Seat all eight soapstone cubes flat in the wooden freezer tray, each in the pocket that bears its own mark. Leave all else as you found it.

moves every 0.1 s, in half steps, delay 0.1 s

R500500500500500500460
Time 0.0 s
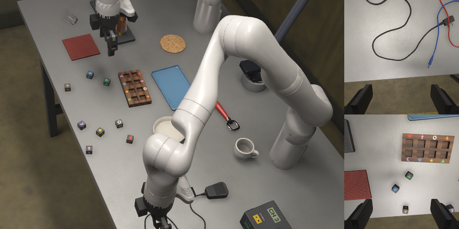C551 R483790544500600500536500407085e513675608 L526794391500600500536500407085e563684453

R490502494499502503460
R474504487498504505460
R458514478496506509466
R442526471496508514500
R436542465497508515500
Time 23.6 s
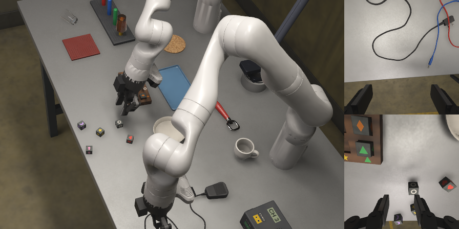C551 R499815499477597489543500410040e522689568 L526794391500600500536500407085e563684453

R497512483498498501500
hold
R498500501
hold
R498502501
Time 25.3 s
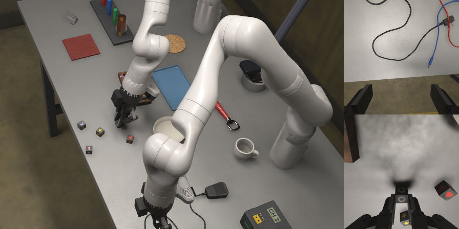C551 R498823494476596488544499410019e520695563 L526794391500600500536500407085e563684453

R502470503
R507452517500502500500
R516450539502504499500
R526460566500506500500
R534470584500508500500
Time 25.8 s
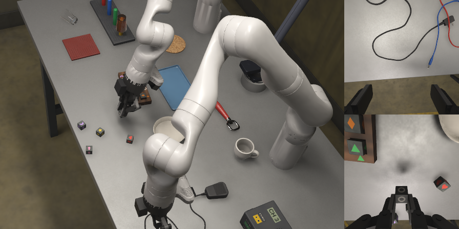C551 R501813502476596489542500409019e524685571 L526794391500600500536500407085e563684453

R540486595500510500500
R538496596500512500500
R537508589500510500500
R532514576500508500500
R523520556
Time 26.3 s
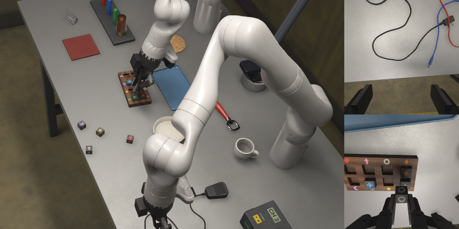C551 R511812526475596490533499406019e534673581 L526794391500600500536500407085e563684453

R514522533502504499500
R508514514
hold
hold
hold
hold
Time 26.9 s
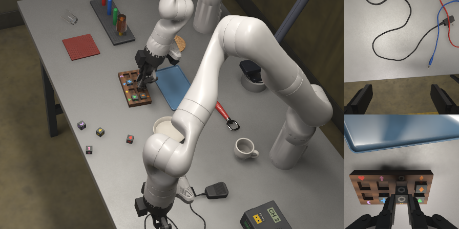C551 R513815531475596491531500405019e536672581 L526794391500600500536500407085e563684453

hold
R500504500498500501500
R500508500
R500512500498500501500
R498510501
R500510500
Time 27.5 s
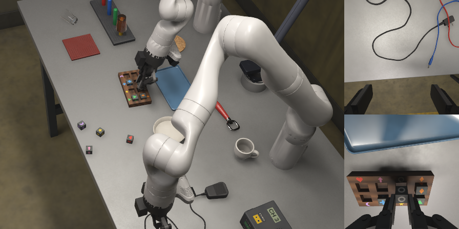C551 R513817531474596490531499405019e536673579 L526794391500600500536500407085e563684453

R500510500
R500512500
R500510500
R500508500
R500506500
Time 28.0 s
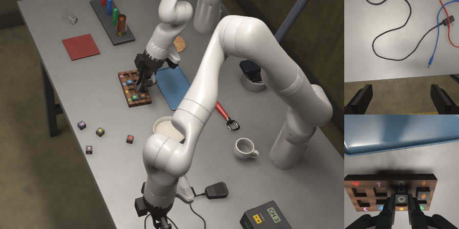C551 R513820531474596490531499405019e536674577 L526794391500600500536500407085e563684453

R500506500
R500504500500500500510
hold
hold
hold
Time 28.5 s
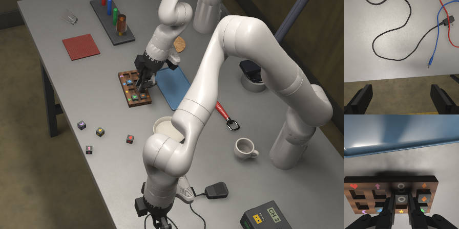C551 R513821531474596490531499405020e536675576 L526794391500600500536500407085e563684453

hold
hold
R500482500
R500468496500502500500
R496464472500508500500
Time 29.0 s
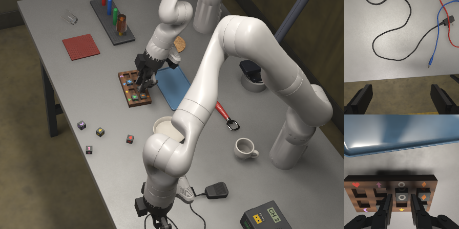C551 R513819531474596490531499405029e536674577 L526794391500600500536500407085e563684453

R495472447500514500511
R491480420500522500500
R491490406502528499500
R493496398502530499500
R491500399502528499500
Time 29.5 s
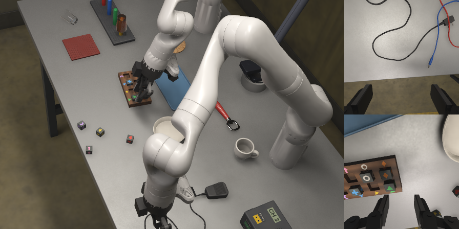C551 R511813512473596495513499401040e535678572 L526794391500600500536500407085e563684453

R490506402502528499500
R489510403500528500500
R491516411500526500500
R489518419500522500500
R492520440498516501500
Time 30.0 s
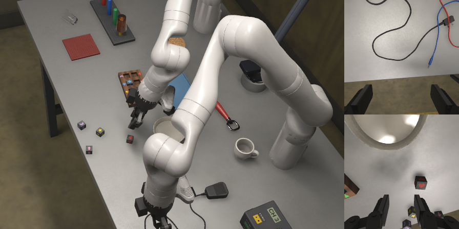C551 R509815486474597504486500401040e534696552 L526794391500600500536500407085e563684453

R495520464498510501500
R498512480
hold
R499498498
R500500500
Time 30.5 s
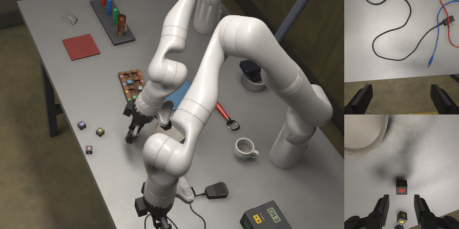C551 R508818479475597505480500402040e535705545 L526794391500600500536500407085e563684453

R500502500
R500514500
R500530500500500500474
R500528500
R500512500
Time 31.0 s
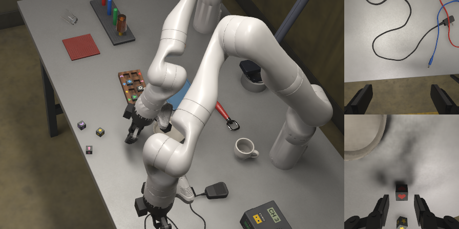C551 R508824479475597505480500402032e535708543 L526794391500600500536500407085e563684453

hold
hold
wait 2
R500500500500498500490
hold
hold
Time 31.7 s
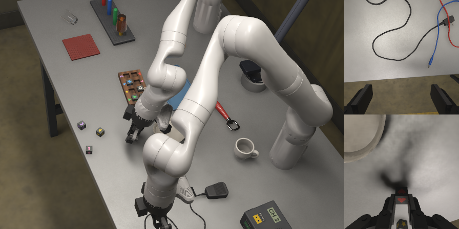C551 R508823479474597505481500402019e535708543 L526794391500600500536500407085e563684453

R500484500
R499470503
R499458519500496500500
R501464546502492499500
R501466566500486500500
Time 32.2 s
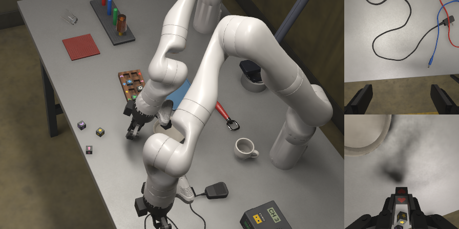C551 R508818481474597505482500402019e535703546 L526794391500600500536500407085e563684453

R502472584500482500500
R500482594500480500500
R499488595500480500500
R500490594500480500500
R500496597501480497500
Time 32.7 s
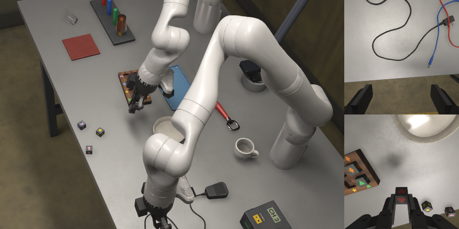C551 R508811503473596500499499400019e533684564 L526794391500600500536500407085e563684453

R500498597501480497500
R500502597500480500500
R500504594500480500500
R499508595500480500500
R498510586500482500500
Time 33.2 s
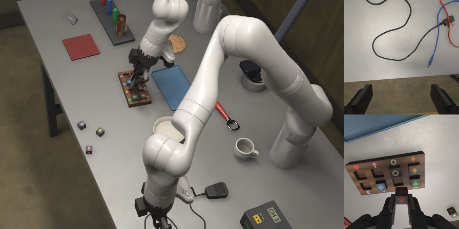C551 R508812530474596494519499402019e534672582 L526794391500600500536500407085e563684453

R500514576500484500500
R501516555500488500500
R502516536502494499500
R500510516502498499500
R500504504
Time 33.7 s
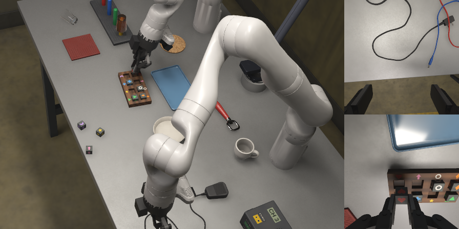C551 R508815548475596491532499405019e535668590 L526794391500600500536500407085e563684453

hold
hold
hold
hold
R500502500e508500493
R500506500
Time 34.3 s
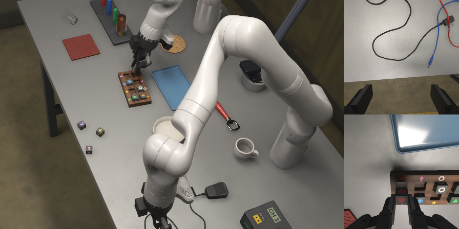C551 R508816548475596491532499405019e534668590 L526794391500600500536500407085e563684453

R500510500
R500512500
R500510500
R500510500
R500510500
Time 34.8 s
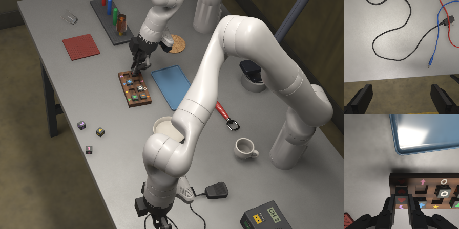C551 R508819548475596491532499405019e535669587 L526794391500600500536500407085e563684453

R502510499
R500510500
R500508500
R500506500
hold
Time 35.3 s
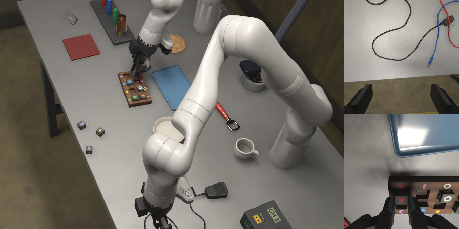C551 R508821548475596491532499405019e535671584 L526794391500600500536500407085e563684453

R500502500500500500510
hold
hold
hold
R500500500
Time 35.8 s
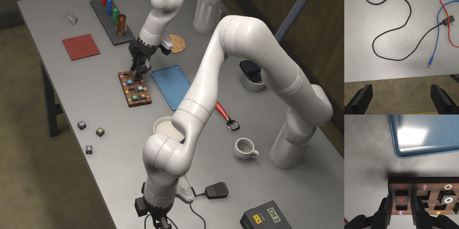C551 R508822548475596491532499405029e535671583 L526794391500600500536500407085e563684453

hold
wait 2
R500484500
R498468497
R489464472500492500500
R480472445500484500511
